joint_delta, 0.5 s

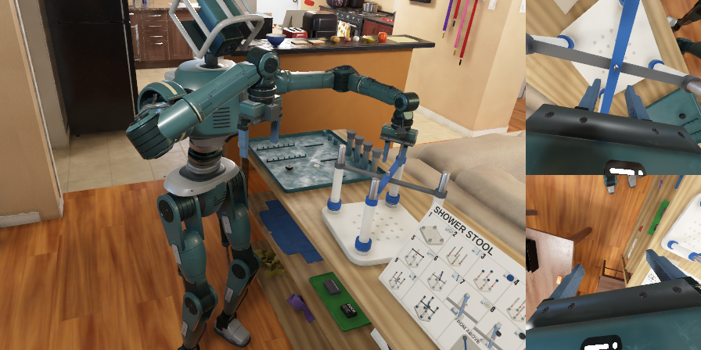R joints 104 43 -68 109 -68 115 -107, 377 -178 478, 0 0 -100, 0 100 0, 110. L joints 93 54 -93 76 95 -89 120, 532 365 290, 0 -6 -100, -99 -15 1, 44. Torso joints 492. Base. Camera 969 -918 909, -54 69 -48, 77 63 4

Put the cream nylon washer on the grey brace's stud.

L513499508496503478498500 B500500500
